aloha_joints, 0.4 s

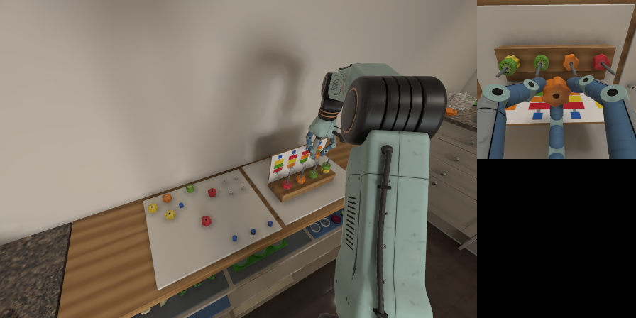R joints 40 32 73 4 72 -100, 447 -363 199, -1 2 -100, 52 86 1, 29, tips 0 -23 146, 19 11 146, -19 11 146. Torso joints 308. Base. Head -27 39. Camera 46 171 662, 69 -35 -64, -45 -89 0
[0.694, 0.554, 1.277, 0.072, 1.254, -1.742, 0.20, 0.000, -0.023, 0.146, 0.019, 0.011, 0.146, -0.019, 0.011, 0.146, 0.308, 0.000, 0.000, 0.000, -0.472, 0.688]

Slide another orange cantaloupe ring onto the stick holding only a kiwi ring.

[0.731, 0.632, 1.153, 0.067, 1.291, -1.783, 0.10, 0.000, -0.016, 0.144, 0.010, 0.006, 0.142, -0.009, 0.006, 0.142, 0.308, 0.000, 0.000, 0.000, -0.471, 0.688]
